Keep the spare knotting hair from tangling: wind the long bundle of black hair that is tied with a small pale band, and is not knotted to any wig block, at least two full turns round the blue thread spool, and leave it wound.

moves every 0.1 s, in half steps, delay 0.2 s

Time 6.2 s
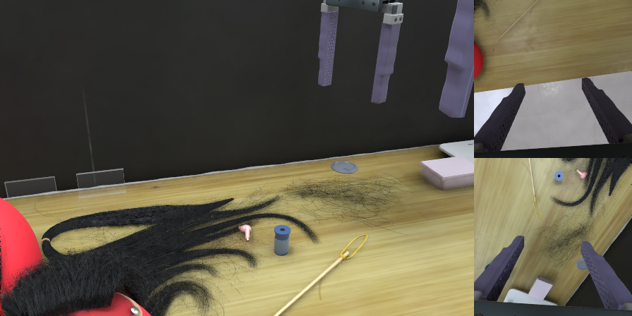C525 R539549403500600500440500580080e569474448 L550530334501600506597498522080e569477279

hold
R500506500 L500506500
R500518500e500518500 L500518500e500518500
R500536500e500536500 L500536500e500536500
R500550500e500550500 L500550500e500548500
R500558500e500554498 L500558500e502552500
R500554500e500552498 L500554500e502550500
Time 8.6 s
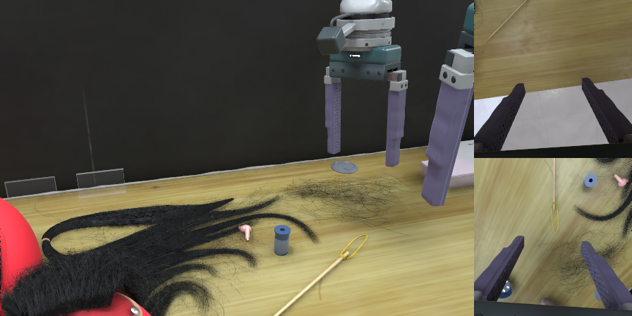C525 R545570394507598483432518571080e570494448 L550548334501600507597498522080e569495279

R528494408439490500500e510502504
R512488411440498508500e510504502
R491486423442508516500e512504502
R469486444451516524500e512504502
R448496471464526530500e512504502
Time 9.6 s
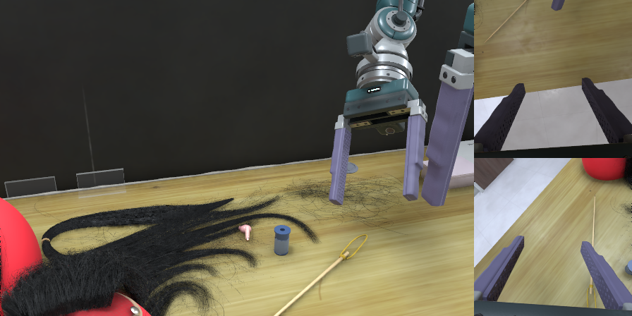C525 R538571370474563427427537557080e574496449 L550548334501600507597498522080e569495279

R460544590531530522500e504500501
R475540585531524518500e506502501
R486530569529518511500e504502501
R493522552521512506500
R496512532511508504500
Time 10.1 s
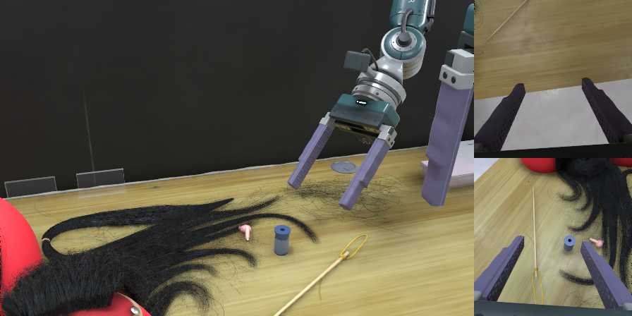C525 R528581390445568452439507579080e576496449 L550548334501600507597498522080e569495279

hold
hold
hold
hold
R480530486500500498466
R458558474
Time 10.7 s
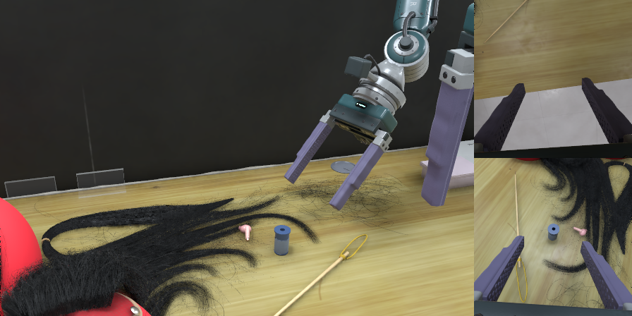C525 R527583395442570460443500582080e577496449 L550548334501600507597498522080e569495279

R449568465
R457558470
R469542478
R478526486
R491512494
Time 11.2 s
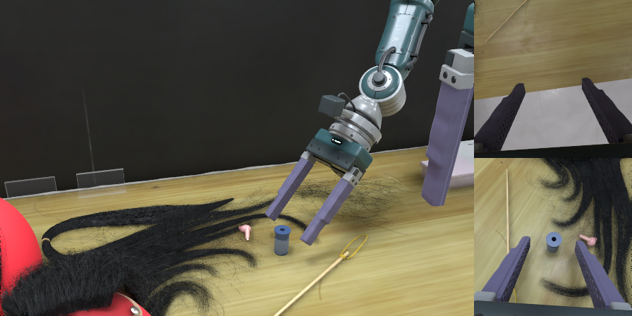C525 R517596389442571459443501582054e575510438 L550548334501600506597498522080e569495279

hold
hold
R500500502500500500466
hold
hold
hold
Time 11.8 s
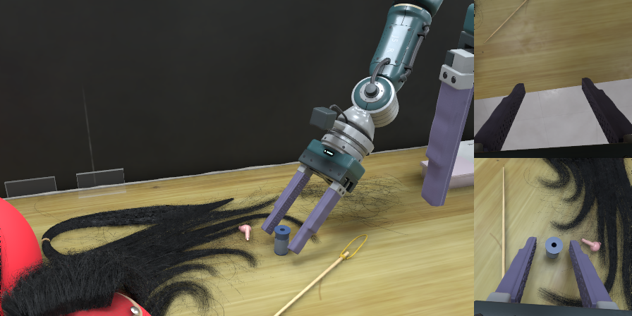C525 R516598388442571460443500582046e574511437 L550548334501600507597498522080e569495279

hold
hold
hold
hold
hold
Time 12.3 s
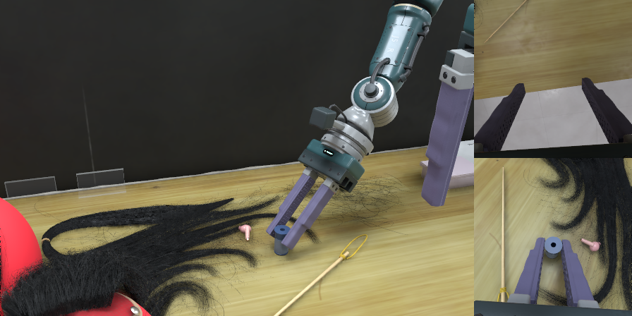C525 R516598388442571460443500582022e574511437 L550548334501600507597498522080e569495279

hold
R495484507500504502500
R491468519500510502500
R484456532500520500500
R480456543500526500500
R476470555500532500500
R474486565500538500500
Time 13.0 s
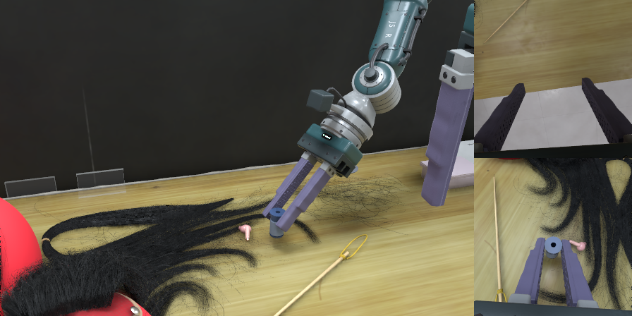C525 R514592392438571465451500587022e573507440 L550548334501600507597498522080e569495279

R472496568500540500500
R472498568500542500500
R472498568500542500500
R472498568502542500500
R472498568502540500500
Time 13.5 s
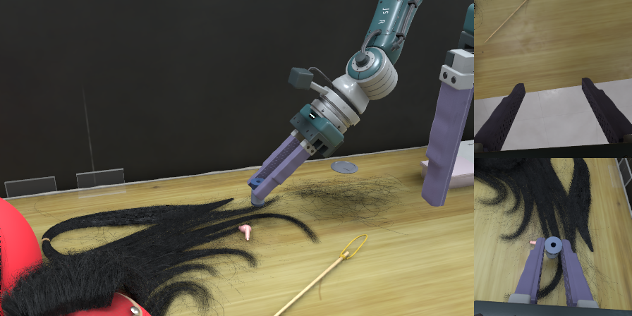C525 R507589410430571488484501599022e572504443 L550548334501600507597498522080e569495279

R474496569500540500500
R476498569500542500500
R476500569500542500500
R477508561500538500500
R480514555500532500500
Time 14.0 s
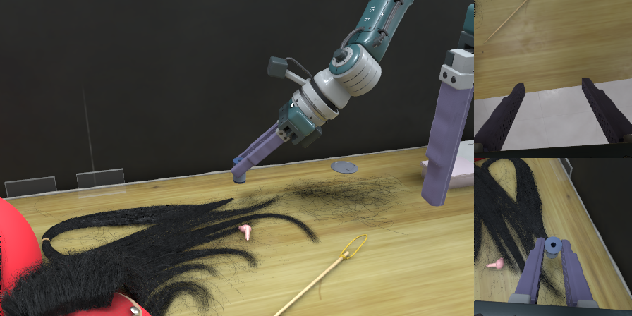C525 R500588426431571513519501598022e571504442 L550548334501600507597498522080e569495279

R487518542502524500500
R491514531502518500500
R495508517
R497502506500504500500
hold
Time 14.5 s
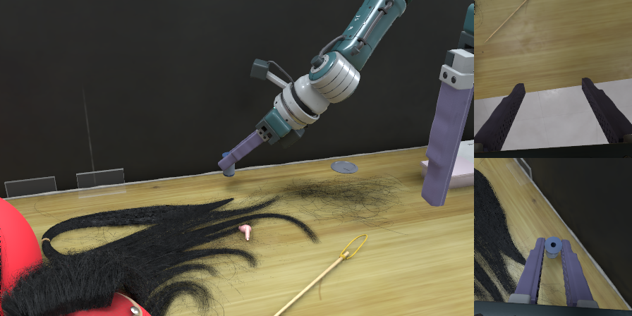C525 R497591436434571527538500593022e569507438 L550548334501600506597498522080e569495279

R500500500
hold
R500510502
R498524502
R498532502
R500528500
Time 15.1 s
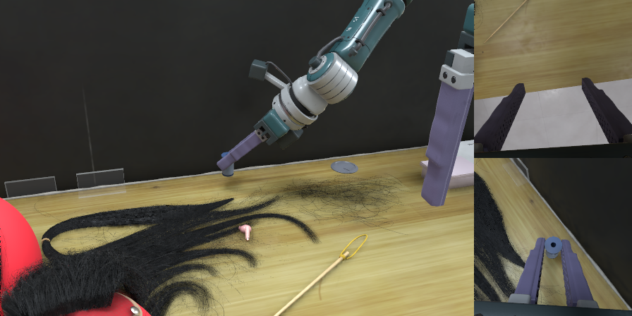C525 R497593437434570527538500592022e569509436 L550548334501600507597498522080e569495279

R502520500
R500510500
R500506500500500500516
hold
R500502500
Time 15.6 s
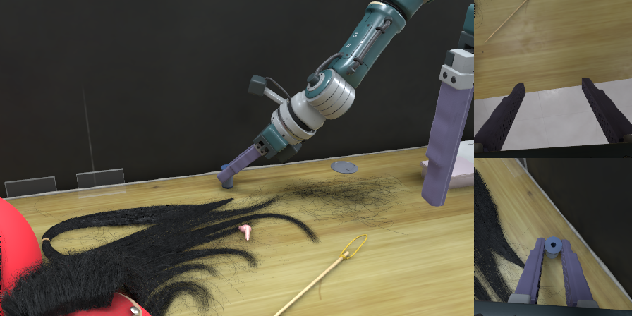C525 R497598437434571527538500592022e569512433 L550548334501600506597498522080e569495279

hold
hold
hold
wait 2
R511480494500492500500
R522462488500484500484
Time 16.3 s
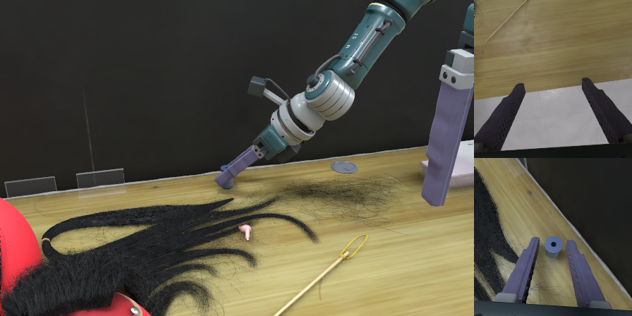C525 R497598437434571527538500592038e568512433 L550548334501600507597498522080e569495279

R527456484500474498500
R524464480500468498500
R514478478498466498500
R508492479498466498500
R503500480498466498500
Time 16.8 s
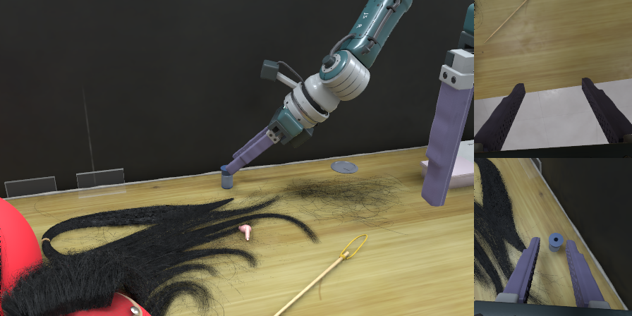C525 R501591434432571517524499597032e571505442 L550548334501600507597498522080e569495279

R503504482500464498500
R503504482500464498500
R503502482500464498500
R503500480500464498500
R503502480500466498500
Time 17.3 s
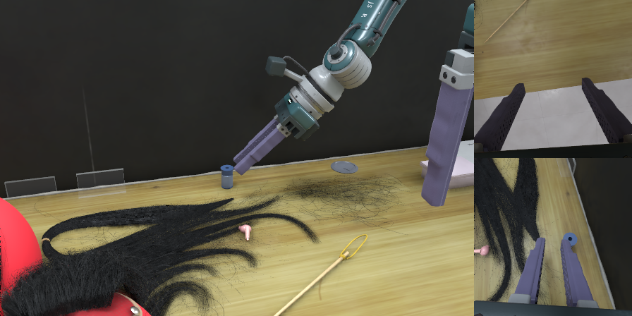C525 R502590429431572496494500600022e573501445 L550548334501600507597498522080e569495279

R498510479500468498500
R493518483500472498500
R490526488500478498500
R489528492500484498500
R491520494
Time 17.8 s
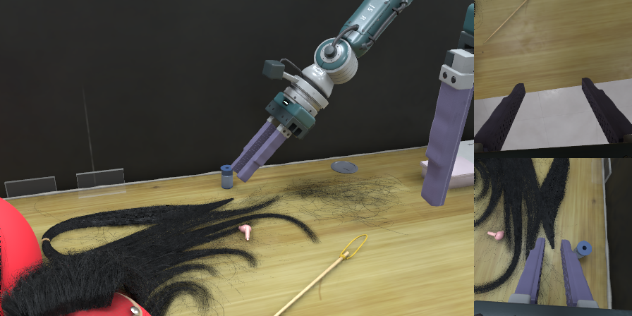C525 R502592424436573477466500594022e576505443 L550548334501600507597498522080e569495279

hold
hold
R500500500
hold
R498502500
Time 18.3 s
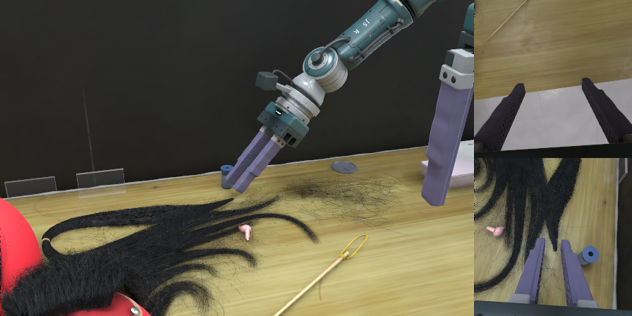C525 R501596423438574473460500592022e577512437 L550548334501600507597498522080e569495279

R494504499
R490506496
R490508496
R490508496
R490508498
R490506498
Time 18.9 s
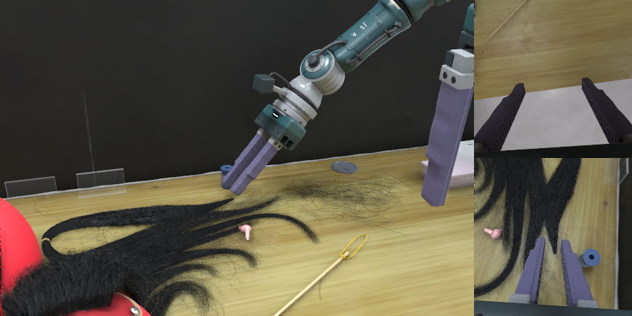C525 R499597423438574473460500592022e575513435 L550548334501600506597498522080e569495279

R490506496
R492508497
R494510499
R498510500
R500510500
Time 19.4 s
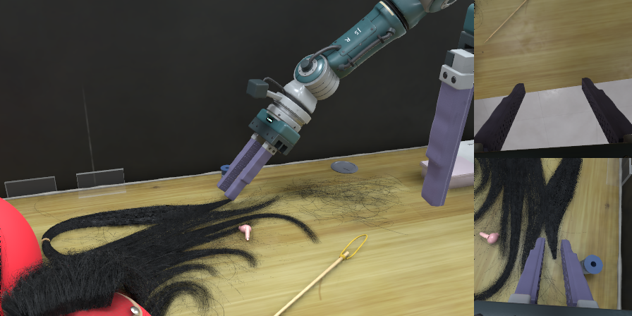C525 R497599422438574473460500592022e573515432 L550548334501600506597498522080e569495279

R500510500
R500510500
R500510500
R500510500
R500510500
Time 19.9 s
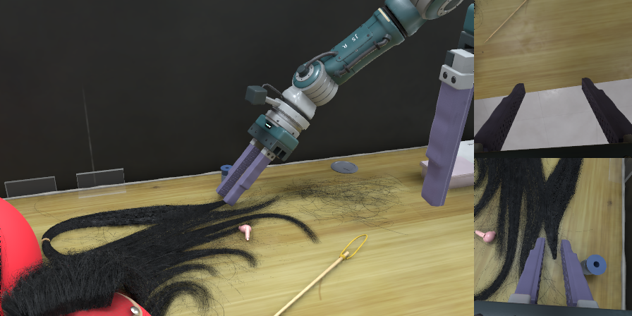C525 R497601422438574473460500592022e571517428 L550548334501600506597498522080e569495279

R500500500
hold
hold
hold
hold
